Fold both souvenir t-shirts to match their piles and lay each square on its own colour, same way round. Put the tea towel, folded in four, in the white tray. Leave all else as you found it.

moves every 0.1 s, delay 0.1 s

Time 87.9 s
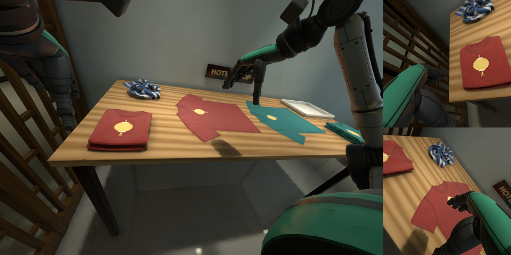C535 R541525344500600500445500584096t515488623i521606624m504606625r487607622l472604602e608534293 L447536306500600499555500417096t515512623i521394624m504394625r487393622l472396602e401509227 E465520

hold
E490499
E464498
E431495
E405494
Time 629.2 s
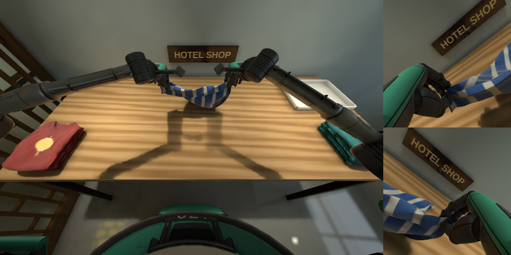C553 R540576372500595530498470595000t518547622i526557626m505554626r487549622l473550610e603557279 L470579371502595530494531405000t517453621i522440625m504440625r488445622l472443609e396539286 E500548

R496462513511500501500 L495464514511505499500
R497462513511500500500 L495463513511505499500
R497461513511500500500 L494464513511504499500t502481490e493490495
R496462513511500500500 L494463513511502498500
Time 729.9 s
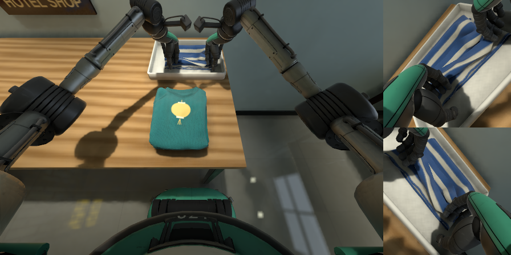C561 R521583376504599489472512595033t514523624i521571625m504571625r487572622l473573609e574554292 L479584377496599489472488405034t514477624i521429625m504429626r487428621l472426609e424551293 E500548

R504481503503497501500 L496480503502502499500
R506482504503497501500 L495481504503503499500
R507482505504497502500 L493482505504503499500
R508484506505497502500 L491483506505503498500
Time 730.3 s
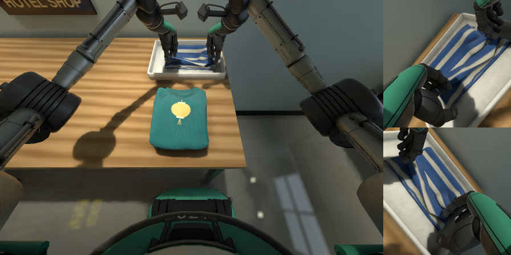C561 R523576378503600493468508594033t514523624i521571625m504571625r487572622l473573609e576552292 L477576379498600493469492405034t514477624i521429625m504429626r487428621l472426609e422549293 E500548

R510485507505497502500e510494499 L490484508506503498500
R510487508505497502500 L489486508506503498500
R509490507505497502500 L491489507505503498500
R506494505504498502500 L494493505503502498500
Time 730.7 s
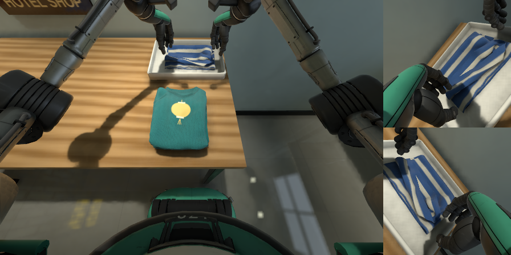C561 R527570382500600500464499593033t514523624i521571625m504571625r487572622l473573609e579550292 L473570382500600501464501407034t514477624i521429625m504429626r487428621l472426609e419548293 E500548

R504497502 L496496503502501499500
R502498501
hold
hold
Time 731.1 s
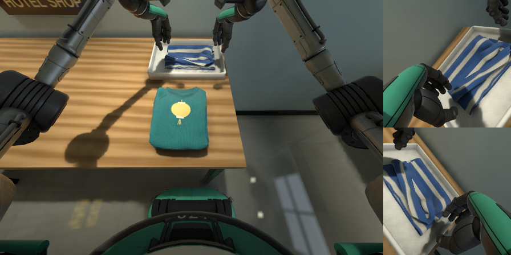C561 R528568383498600503463497593033t514523624i521571625m504571625r487572622l473573609e580550291 L472568384502600503463504407034t514477624i521429625m504429626r487428621l472426609e418548292 E500548

hold
hold
R500500499
R499501499
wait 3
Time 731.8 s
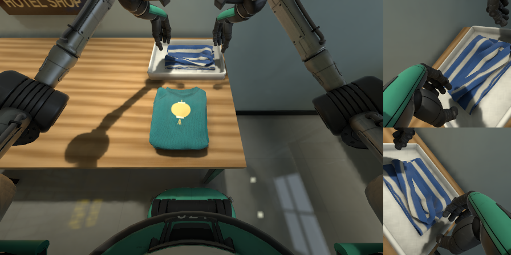C561 R528569383498600503463497593033t514523624i521571625m504571625r487572622l473573609e580550291 L472568384502600503463504407034t514477624i521429625m504429626r487428621l472426609e418548292 E500548

R499499501t501495500i500504500m500505500r500505500l500505500
R497499502499501499500t501497500i500502500m500502500r500502500l500503500 L499499500
R494499503499502498500t500493500i500507500m500507500r500507500l500507500 L497499500500501500500
R492500503499503498500t500498500i500502500m500502500r500502500l500502500 L495499501
R492500503499503498500t500493500i500507500m500507500r500507500l500506500 L495499501
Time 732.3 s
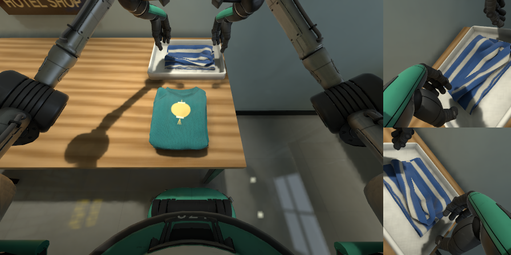C561 R526569384500600502464498593043t515518624i521576625m504576625r487577622l472579609e577549293 L471568384502600503462504408034t514477624i521429625m504429626r487428621l472426609e418548292 E500548

R493500503498503498500t500498500i500501500m500501500r500501500l500501500 L496499500
R492500503498503499500t500493500i500506500m500506500r500506500l500504500 L496499500501501500500
R492501504499503499500t500498500i500502500m500501500r500501500l500502500 L495499501
R493501504499503498500t500493500i500507500m500507500r500507500l500507500 L495499501500502500500
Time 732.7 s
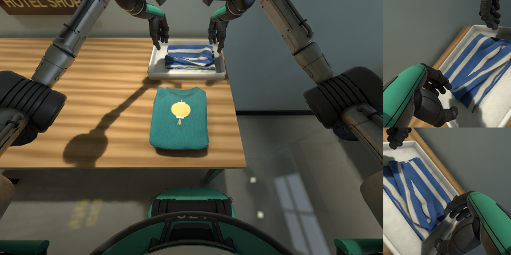C561 R523569385502600499469502595053t515513624i521581625m504581626r487582622l472583609e572547295 L469568384502600504461505408034t514477624i521429625m504429626r487428621l472426609e417548292 E500548

R493501503499503498500t500498500i500502500m500502500r500502500l500502500 L495499501
R493501503499503498500t500494500i500506500m500507500r500507500l501503500 L494499500500501500500
R493502503499503498500t500498500i500502500m500502500r500502500l500501500 L494498500501501500500
R493501503498503499500t500493500i500507500m500507500r500507500l500505498 L494498501501502500500
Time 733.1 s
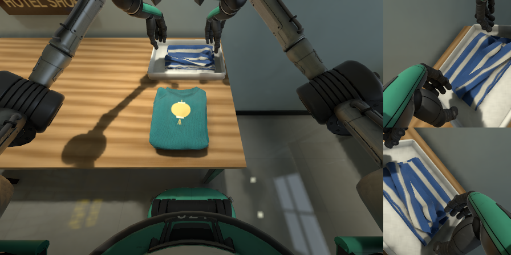C561 R520570387505600497473504596064t515508625i521586625m504587626r487587622l473588609e568545297 L467568385502600504460504409034t514477624i521429625m504429626r487428621l472426609e416548291 E500548

R494502503498503499500t500498500i500502500m500502500r500502500l500503499 L494499501
R494502502499503498500t500493500i500507500m500507500r500507500l500507497 L494499501500502500500
R494502502499503498500t500497500i500502500m500502500r500502500l500505498 L494499501
R493502502499503498500t500492500i500507500m500507500r500507499l500507497 L493498501501502499500
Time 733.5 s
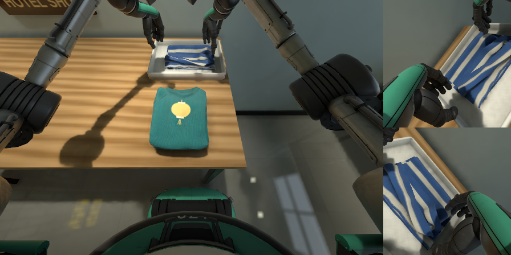C561 R518571388507600494478507597075t515502625i521592625m504592626r487593622l473592608e563543298 L464567385502600505457505410034t514477624i521429625m504429626r487428621l472426609e415548291 E500548

R494503502499503498500t500497500i500503500m500503500r500503499l499505498 L493499501501502499500
R494503502498503499500t500493500i500507500m500508500r500508500l499507497 L493499501500502500500
R495503502498503499500t500497500i500503500m500503500r500503500 L492499501500502500500
R495503501499503499500t501493498i500507499m500508499r500508500l499507496 L492498502501502500500
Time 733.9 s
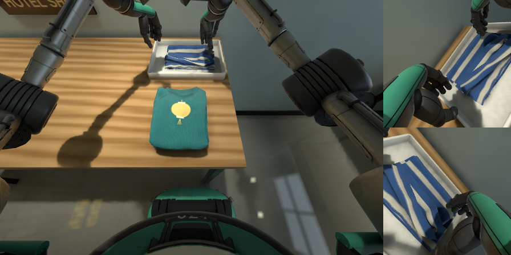C561 R515572389509599491482510598089t514495625i521599626m504599626r487600622l472598606e558541299 L461567386503600505454506411034t514477624i521429625m504429626r487428621l472426609e414547291 E500548

R495504500499503498500t501494499i500506499m500507500r500506500l500506497 L492499502501502500500
R495504500498503498500 L493498501500502500500
R495505500498503498500 L492499501500503500500
R496506500499503499500 L491499502501503500500
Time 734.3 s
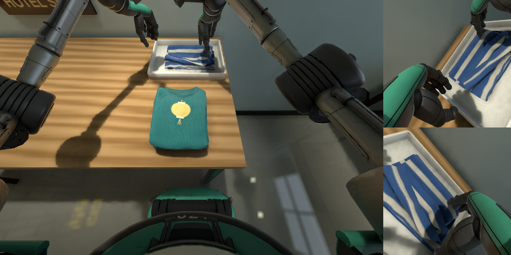C561 R513574389511599488487513598096t515488623i521605624m503606626r487607622l472603603e554540299 L458567387503600506452506413034t514477624i521429625m504429626r487428621l472426609e413547290 E500548

R496508500499503499500 L491499502501503499500
R496509500499503499500 L492498501500503499500
R496509500499503499500 L492499501500503500500
R498509500499502499500 L492499501501502500500
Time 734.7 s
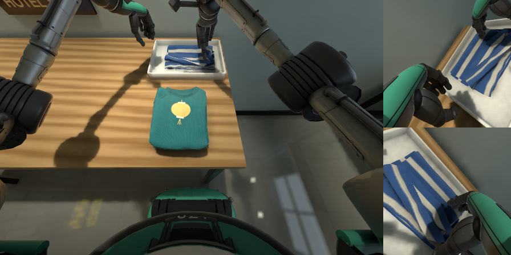C561 R512578389512598486492515599096t515488623i521605625m503607626r487607622l472604603e550540299 L454566387504600506448507415034t514477624i521429625m504429626r487428621l472426609e412547290 E500548

R498510500499502499500 L492499502501502500500e496496499
R498510500499502499500 L492499501500503500500
R497509499499502499500 L492498501500503500500
R498508499499502499500 L494499501
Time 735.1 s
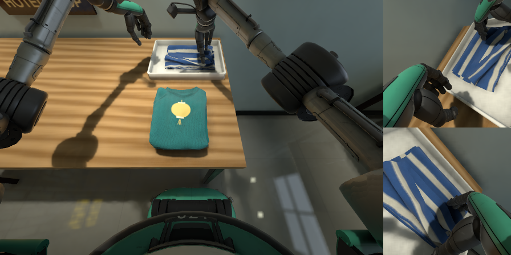C561 R511582389513598484495517598096t515488623i521604625m503607626r487607622l472604603e547540299 L451566388504600507444508417034t514477624i521429625m504429626r487428621l472426609e411545290 E500548

R499506500 L495499501500501500500
hold
hold
hold
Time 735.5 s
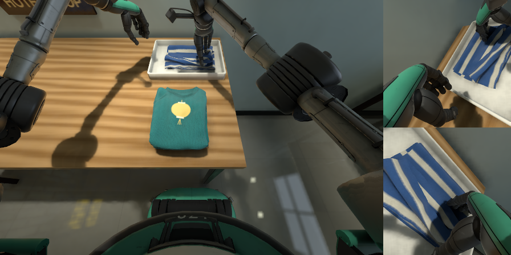C561 R510584389513598483496517598096t515488623i521605625m503607626r487607622l472604603e546540299 L449566389504600507443508418034t514477624i521429625m504429626r487428621l472426609e411545290 E500548

R502502499499500502500
R503503498498501503500
R503502495498501504500
R502500490498500503500
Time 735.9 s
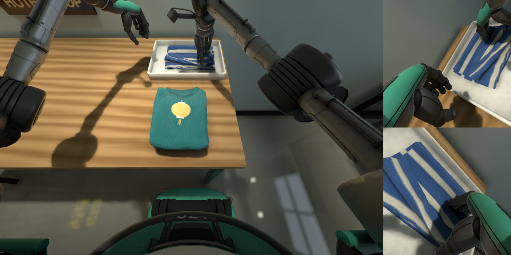C561 R511585388510598481497519598096t515488623i521605625m503607626r487607622l472604603e548541299 L449566389504600507443508418034t514477624i521429625m504429626r487428621l472426609e411545290 E500548

R502500487498500502500
R501499486499500502500
R501498486499500503500
R501497487
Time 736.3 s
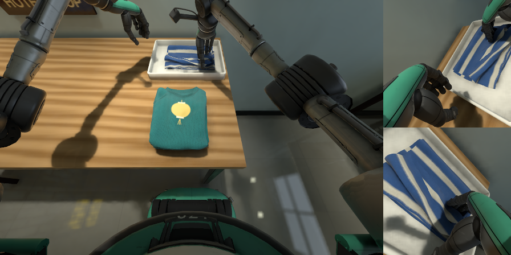C561 R511585383507598480496520598096t515488623i521605625m503607626r487607622l472604603e555546298 L449566389505600507443508418034t514477624i521429625m504429626r487428621l472426609e411545290 E500548

R500498492500500501500
hold
hold
hold
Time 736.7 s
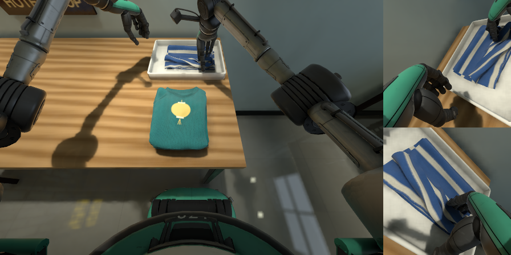C561 R511585380505598480496520598096t515488623i521605625m503607626r487607622l472604603e557548297 L449566389504600507443508418034t514477624i521429625m504429626r487428621l472426609e411545290 E500548

R499500494499500502500
R498500488499500503500
R498500486499500503500
R498500486500500502500e513506497
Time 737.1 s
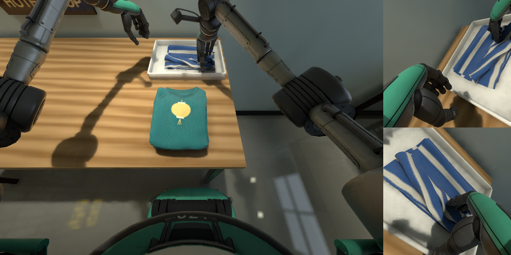C561 R510585377502598479495521598096t515488623i521605625m503607626r487607622l472604603e560551296 L449566389504600507443508418034t514477624i521429625m504429626r487428621l472426609e411545290 E500548

R497499486
R497499486
R495498486
R495498488
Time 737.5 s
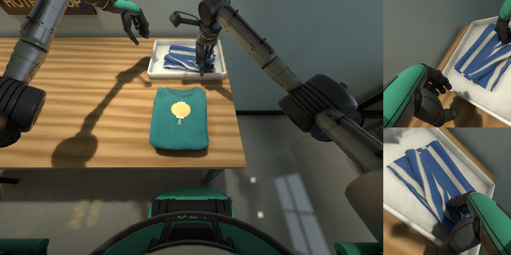C561 R509585371501598479495521598096t515488623i521605625m503607626r487607622l472604603e564553295 L449566389504600507443508418034t514477624i521429625m504429626r487428621l472426609e411545290 E500548

R496499493
R499500497
hold
hold
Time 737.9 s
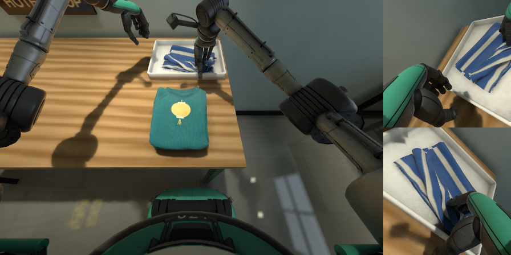C561 R508584369501598479495521598096t515488623i521605625m503607626r487607622l472604603e565554294 L449566389504600507443508418034t514477624i521429625m504429626r487428621l472426609e411545290 E500548

R502500505
R503500510
R504501513
R504501515
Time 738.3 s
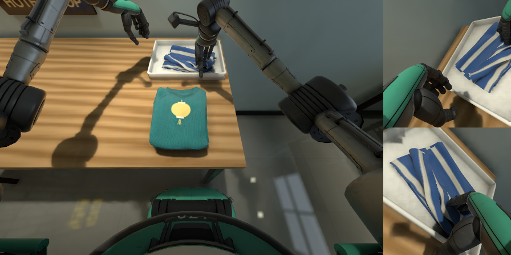C561 R509585372501598479495521598096t515488623i521604625m503607626r487607622l472604603e563552295 L449566389504600507443508418034t514477624i521429625m504429626r487428621l472426609e411545290 E500548

R504500515
R503499514
R503499514500500500500
R503499513
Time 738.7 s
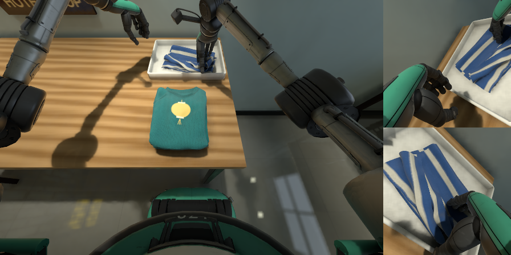C561 R510585379501598478494522597096t515488623i521604625m503607626r487607622l472604603e559549297 L449566389504600507443508418034t514477624i521429625m504429626r487428621l472426609e411545290 E500548

R501500509
R500499506
hold
hold
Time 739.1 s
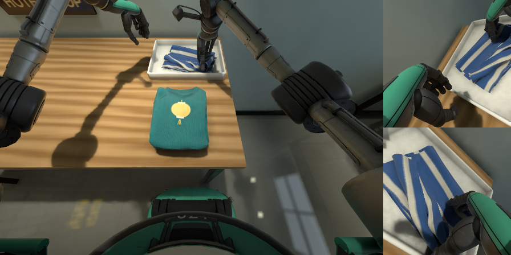C561 R511585382501598478494522597096t515488623i521604625m503607626r487607622l472604603e557547297 L449566389504600507443508418034t514477624i521429625m504429626r487428621l472426609e411545290 E500548

hold
R501500500
R501501500
R500501499
R500501499
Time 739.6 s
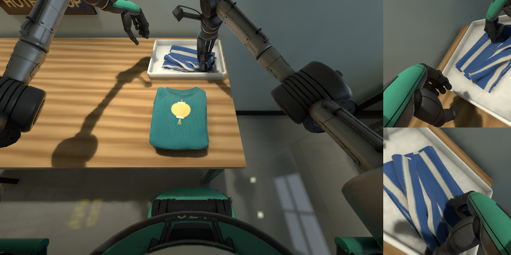C561 R511585382501598479495521598096t515488623i521604625m503607626r487607622l472604603e557547297 L449566389504600507443508418034t514477624i521429625m504429626r487428621l472426609e411545290 E500548

R500502499
hold
R500501499
R500501499
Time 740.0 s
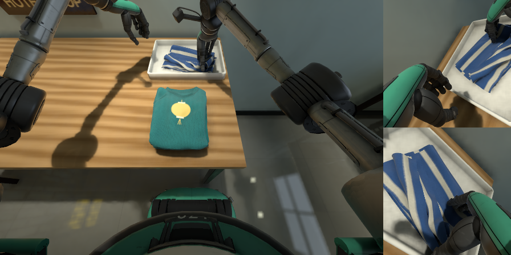C561 R511586381501598479495521598096t515488623i521604625m503607626r487607622l472604603e557548297 L449566389504600507443508418034t514477624i521429625m504429626r487428621l472426609e411545290 E500548

R500502499
R500502499m501499500
R500502499
R500502501500498500500m501499500
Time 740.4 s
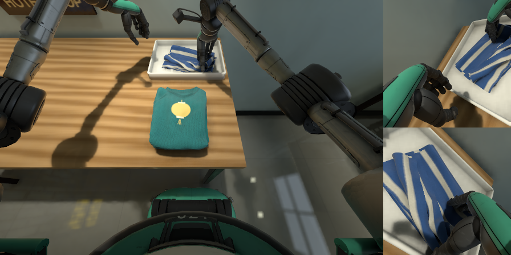C561 R511586381501598479495521598096t516488623i521604625m504607625r487607622l472604603e558548297 L449566389504600507443508418034t514477624i521429625m504429626r487428621l472426609e411545290 E500548

R500502503500496500500
R500502504500495500500m501499500
R499502504500495501500
R500502505500495501500m501501500
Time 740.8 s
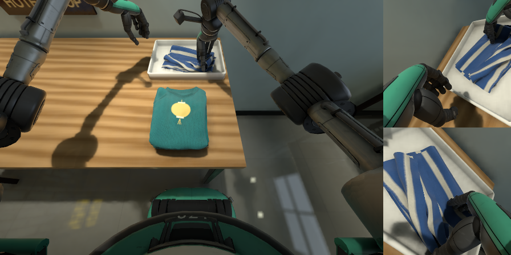C561 R511586383502598481489520597096t516488623i521604625m504604625r487607622l472604603e557548297 L449566389504600507443508418034t514477624i521429625m504429626r487428621l472426609e411545290 E500548

R500502505500495500500m501502500
R501502506500495500500m500503500
R501502506500495500500m500504500
R500503506501495500500
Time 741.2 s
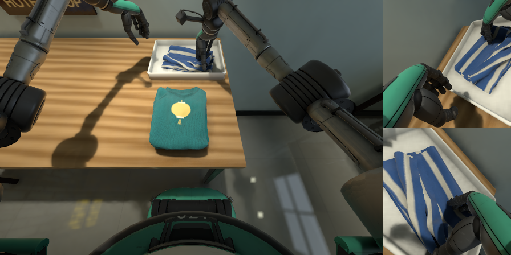C561 R511587386504598482482519597096t515488623i521604625m504604625r487607622l472604603e556546298 L449566389504600507443508418034t514477624i521429625m504429626r487428621l472426609e411545290 E500548

R500503505501495501500m500505500
R501502505500496501500
R501503506500496500500
R500503506500495500500m500504500
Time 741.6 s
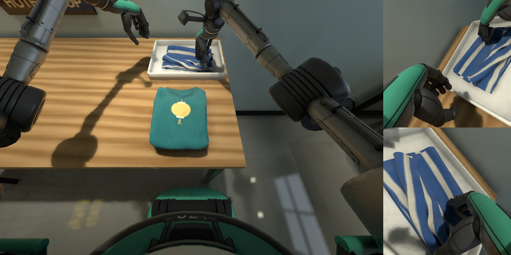C561 R511587388504599484475516596096t515488623i521604625m504606625r487607622l472604603e554545298 L449566389504600507443508418034t514477624i521429625m504429626r487428621l472426609e411545290 E500548

R500503506500495500500
R501503506500495500500
R501503506500495500500m500503499
hold
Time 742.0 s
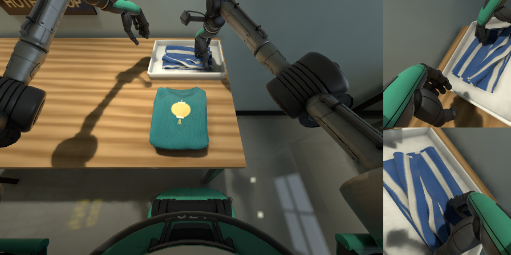C561 R511587391505599486468515594096t515488623i521604625m504607625r487607622l472604603e552543299 L449566389504600507443508418034t514477624i521429625m504429626r487428621l472426609e411545290 E500548

hold
R500502500
hold
Rm499501501
Rm499500501 Lt501497500i500502500m500503500r500502500l500502500
R500497500 Lt501491500i500508500m500509500r500507500l500508500
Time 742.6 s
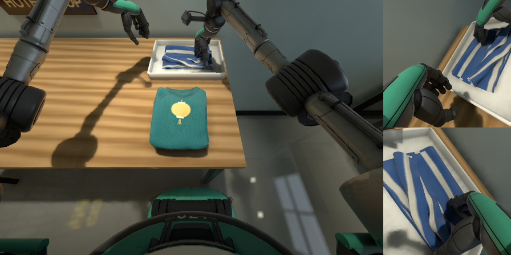C561 R511587391505599486468515593096t515488623i521604625m504607625r487607622l472604603e551542299 L449566389504600507443508418033t515477624i521429625m504429626r487429621l472426609e411545290 E500548

R501492500 Lt500487500i500512500m500513500r500512500l500512500
R501485500m500499500 Lt500494500i500507500m500505500r500507500l500507500
R501478499 Lt500492498i500504499m500503499r500507500l500507500
R503476499 L502500500t500499500i500502500m500503500r500501500l500502500
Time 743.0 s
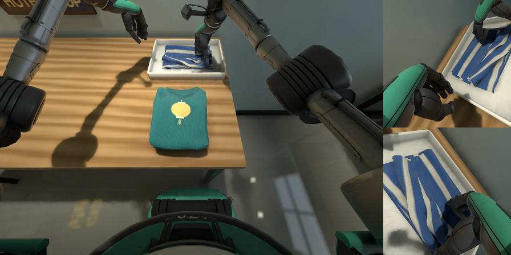C561 R512581391505599485468516593096t515488623i521604625m503607625r487607622l472604603e551540299 L449566388504600507443508418012t515466624i521439625m504439626r487439622l472437609e411545290 E500548

R508478499501499501500 L504501502500499500500t500498499i500502499m500502499r500503500l500503500
R514481500502499501500 L507502504500498500500t501488496i499508498m500504498r500502500
R520486500503499501500m500499500 L509502506500496500500t500500501i500501500m500501500
R521488500504499502500 L511502507500495500500t500498500i500501500m500501500
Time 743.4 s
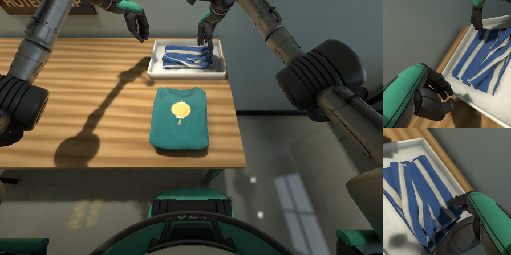C561 R517573391504599488466512593096t515488623i521604625m504606625r487607622l472604603e557540299 L452567390504600506446508416000t516458622i521444624m504443624r487442622l472440609e413545291 E500548

R522489499504499502500 L513503507500495500500t501490496i500505498m501504499
R521490499503500502500 L515504508501494500500t500501500i500499500m501500500
R519490500503500502500 L518506509501493500500t501494498i500502499m500502499
R516492500503500501500 L520506510500493500500t500501501i500499501m500499501
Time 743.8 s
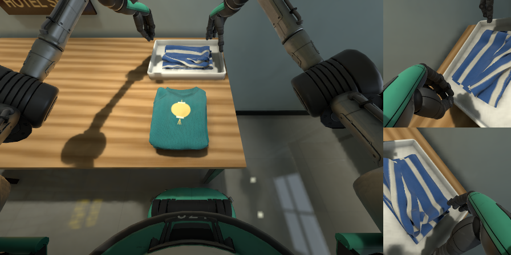C561 R525569391501600494466506594096t515488623i521604625m504606625r487607622l472604603e566543298 L458568394504600507453508412000t516458622i521444624m505444624r487442622l472440609e418545293 E500548

R513493499 L521507510500493500500t501496499i500502500m500501500
R510494499502500501500 L521507510500493500500t499507502i500497501m500498501
R508494500502500501500 L520507510500492500500t499507502i500499501
R507496500 L520508510500492500500
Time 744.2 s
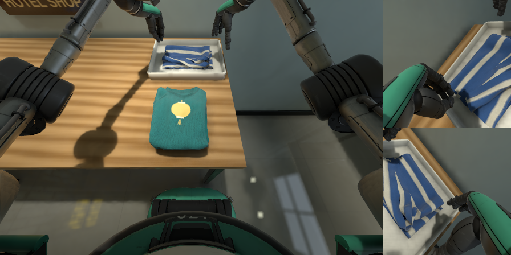C561 R530566391500600497466503594096t515488623i521604625m504606625r487607622l472604603e571544296 L467572398503600507463508407003t515461623i521443625m504443625r487442622l472440609e426544296 E500548

R505496500501500500500 L520509510501493500500
R504497499 L519510510501493500500
R503498499501500501500 L517512510500493500500
L515515510500494500500
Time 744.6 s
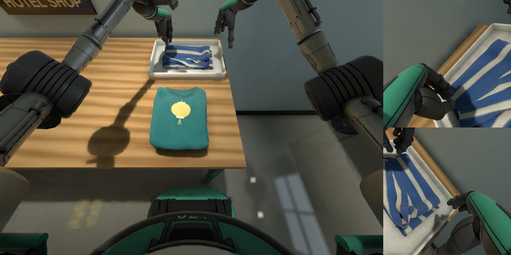C561 R532565391500600499465501594096t515488623i521604625m504606625r487607622l472604603e572544296 L475576403503600507473508404005t515463624i521443626m504443625r487442622l472440609e436542298 E500548

L513517509500495500500
L509515508501496501500
L506511506
L503506503501499500500
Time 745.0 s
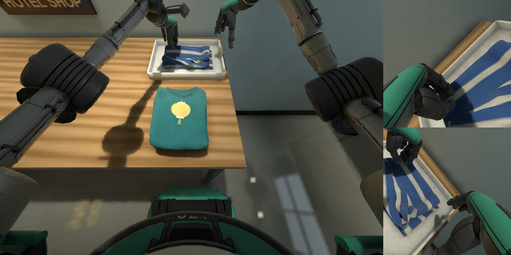C561 R532565391499600499465501594096t515488623i521604625m504606625r487607622l472604603e572544296 L479583406502600508478508403005t515463624i521443626m504443625r487442622l472440609e445540299 E500548

hold
hold
hold
L499505497499500500500
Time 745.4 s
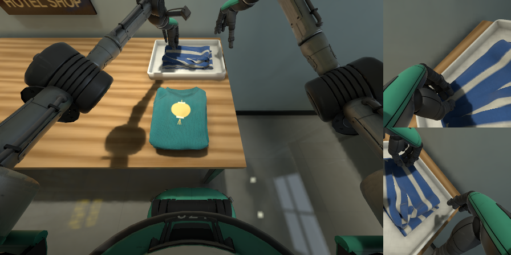C561 R532565391499600499465501594096t515488623i521604625m504606625r487607622l472604603e572544296 L479583407502600508479509403005t515463624i521443626m504443625r487442622l472440609e445540299 E500548

L499510495498499500500
L499513496497499501500
L499511498
L500506498
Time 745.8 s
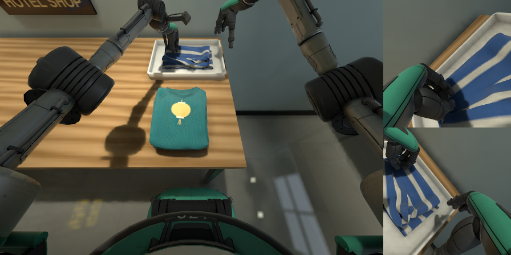C561 R532565391499600499465501594096t515488623i521604625m504606625r487607622l472604603e572544296 L479588405501600505480505402005t515463624i521443626m504443625r487442622l472440609e446541299 E500548

L499502499
hold
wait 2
L500500500
L500501500
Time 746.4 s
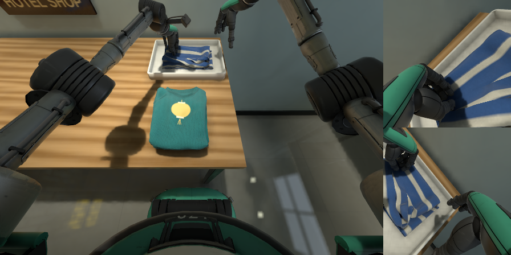C561 R532565391499600499465501594096t515488623i521604625m504606625r487607622l472604603e572544296 L479588405501600505480505402005t515463624i521443626m504443625r487442622l472440609e445542299 E500548

L500502500
hold
L500501499
L500501499
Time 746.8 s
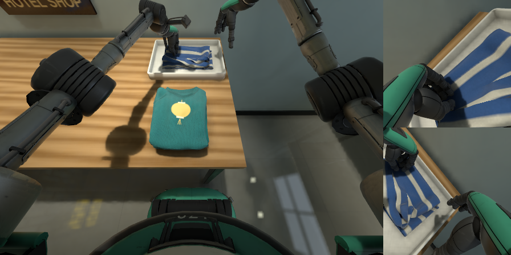C561 R532565391499600499465501594096t515488623i521604625m504606625r487607622l472604603e572544296 L479589405501600505480505402005t515463624i521443626m504443625r487442622l472440609e445542299 E500548

L500502500
L500502500t500503500i500497500m500497500r500498500l500498500
L500502499499500500500t501504501
L499502498t501505501i500497500r500497500l500497500
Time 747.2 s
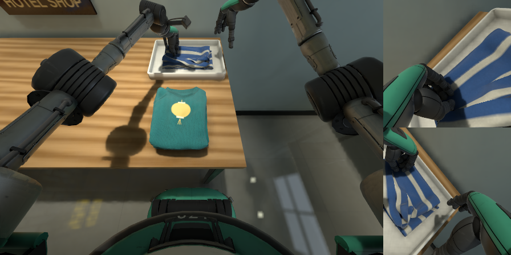C561 R532565391499600499465501594096t515488623i521604625m504606625r487607622l472604603e572544296 L479590405501600505480505402007t514463624i521442625m504442625r487441622l472439609e446542299 E500548

L499502497499500500500t501508501i500497500m500496501r500496500l500497500
L499503497t501508501r500497500
L499503497499500500500t501512501i500495500m500494500r500496500l500496500
L499503496i500497500r500498500l501498500
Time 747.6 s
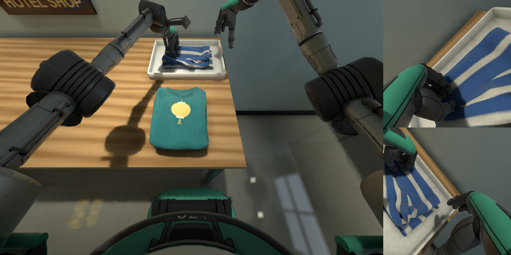C561 R532565391499600499465501594096t515488623i521604625m504606625r487607622l472604603e572544296 L479590404501600504480504402012t515466623i521439625m504439625r487437622l472436609e445543299 E500548

L499503496498500500500t500514501i500495500m499492500r500496500l501495500
L499503497t500513501i500496500l500497500
L499503497t500516501i500493500m500492501r500495500l500495500
L498503497499500501500t500514501i500493500m500493501r500496500l500496500
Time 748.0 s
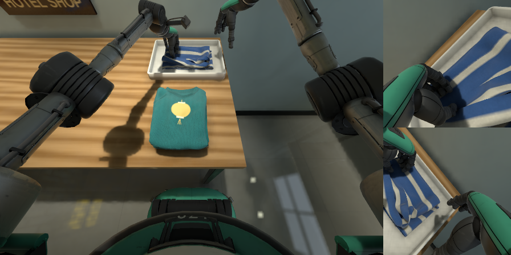C561 R532565391499600499465501594096t515488623i521604625m504606625r487607622l472604603e572544296 L479590403501600503479503402027t515474624i521434625m504432625r487433622l473431609e443544298 E500548

L498503497t501514500i500491500m500491500r500495500l500495500
L498503497t500513500i500491500m500491500r500495500l500495500
L498503497499500500500t500511500i500491500m500492500r500496500l500496500
L499503497t500511500i500491500m500492500r500495500l500495500
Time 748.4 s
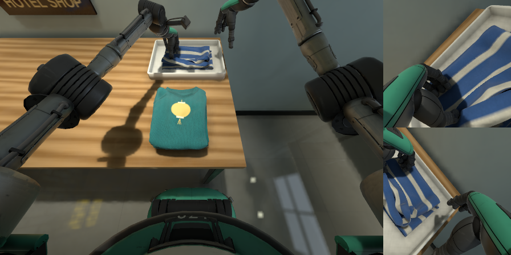C561 R532565391499600499465501594096t515488623i521604625m504606625r487607622l472604603e572544296 L478590402500600502479502402046t515485624i521425625m504423625r487427622l473425609e442545298 E500548

L499503497t500508500i500493500
L499503497t500505500m500495500r500499500l500499500
L498503497t500498501i500501501m500502501r500497500l500497500
L498503497t500490500i500505500m500502500r501500500l500500499
